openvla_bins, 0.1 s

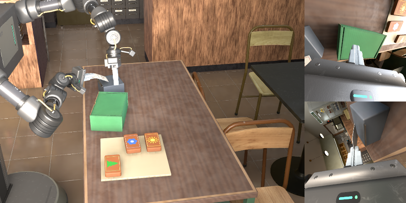R -302 -127 1885, 59 -19 78, -25 88 40, 0. L -169 -89 1768, 6 98 18, -5 18 -98, 0. Base. Camera 1824, 0 -86 -50

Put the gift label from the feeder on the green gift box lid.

133 134 114 128 135 134 0 128 128 128 128 128 128 1 128 128 128
